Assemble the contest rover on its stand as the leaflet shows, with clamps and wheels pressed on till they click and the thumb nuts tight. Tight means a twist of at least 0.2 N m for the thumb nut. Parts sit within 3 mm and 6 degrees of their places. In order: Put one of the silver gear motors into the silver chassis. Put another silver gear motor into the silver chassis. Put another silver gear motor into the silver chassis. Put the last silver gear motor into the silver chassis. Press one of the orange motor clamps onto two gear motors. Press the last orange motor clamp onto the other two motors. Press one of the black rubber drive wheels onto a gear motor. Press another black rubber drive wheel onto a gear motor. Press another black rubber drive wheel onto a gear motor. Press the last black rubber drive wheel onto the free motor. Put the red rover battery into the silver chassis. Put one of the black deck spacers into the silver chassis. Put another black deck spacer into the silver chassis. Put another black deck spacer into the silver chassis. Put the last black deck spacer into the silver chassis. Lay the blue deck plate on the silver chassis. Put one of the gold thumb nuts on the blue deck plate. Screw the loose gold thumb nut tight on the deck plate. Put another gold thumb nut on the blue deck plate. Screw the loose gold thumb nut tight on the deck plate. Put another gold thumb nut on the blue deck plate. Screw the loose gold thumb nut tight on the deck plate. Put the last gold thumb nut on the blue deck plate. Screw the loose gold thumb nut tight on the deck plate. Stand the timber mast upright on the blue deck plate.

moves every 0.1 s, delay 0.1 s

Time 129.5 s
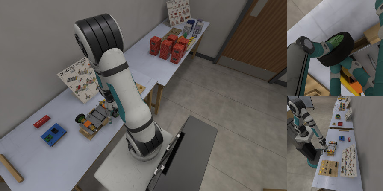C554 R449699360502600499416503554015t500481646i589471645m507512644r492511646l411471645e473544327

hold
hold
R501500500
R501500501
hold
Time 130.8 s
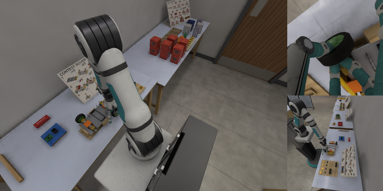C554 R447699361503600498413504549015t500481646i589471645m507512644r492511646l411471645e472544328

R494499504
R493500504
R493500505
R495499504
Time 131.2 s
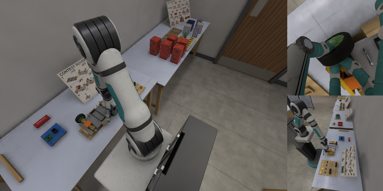C554 R444699363504600498413504549015t500480646i589471645m507511643r492510646l411471645e471545329

R500499501t499514492m499494497
R505499498
R505499497t499516492r505487492
Rt499515492
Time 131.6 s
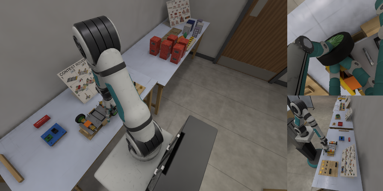C554 R445699363503600498413504549015t500480646i589471645m507511643r492510646l411471645e471545328

hold
hold
R501499500t499508496m500497499r502493496
Rt500499500m500499500r500499500
Rm501500500r499500500
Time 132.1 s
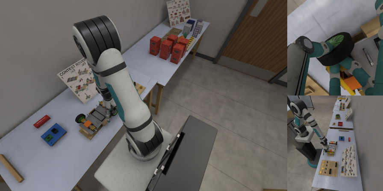C554 R445699363503600498413504549016t500480646i589471645m507512644r492511646l411471645e471545328

Rm501501500r499500500
Rt500500499r499501500
Rt500499500m501501500
Rt500497500m502502500r498502500
Rm502502500r498502499
Rt500499500
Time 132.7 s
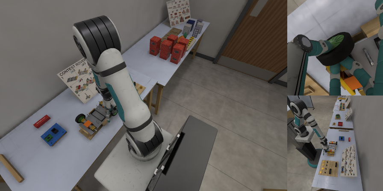C554 R445699363503600498413504549022t500476646i589471645m509514644r490513647l411471645e471545328

R501498500i509497495m502502501r498503500l491497495
R501494500i515495491m503502502r497505501l487496492
R501489500t500501500i518494489m503503502l484495490
R501484499i515495490r498503500l487496491
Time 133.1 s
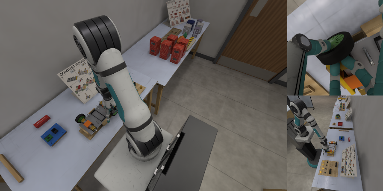C554 R445697363503600498413504549027t500476646i599468640m511516645r488517647l402468640e472544327

R501481502t500499501i509497492m503504501r498503500l490497492
R504487515t500495501i505499495m504505501r497505500l493498494
R508496532r497504500
R511502545t500497500
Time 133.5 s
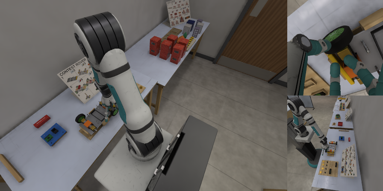C554 R446691368503600498413504549036t500474647i611464631m515521646r485521647l389464631e475543327

R512503552501501500500i501499499
R512502554501501501500
R513502554
R513502554501501500500
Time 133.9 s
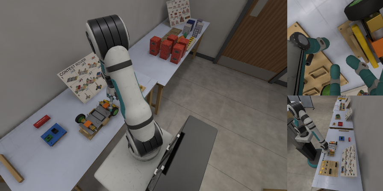C554 R451693390502600498414503550040t500472647i612463629m516522647r484523647l388464630e477549339

R513502554
R512502554502501501500
R512502554
R513502554501501501500
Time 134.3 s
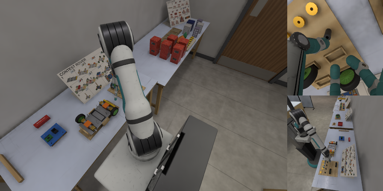C554 R456694414501600499414502551040t500472647i612463629m516522647r484523647l388464630e480559350

R512502553
R511501548501501500500
R509501542502501500500
R507500531
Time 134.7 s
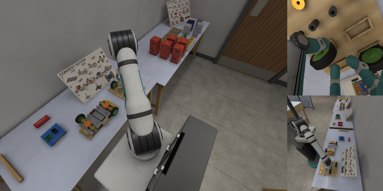C554 R461695436501600499415501552040t500472647i612463629m516522647r484523647l388464630e482571360

R505500520501500501500
R503499509
hold
hold
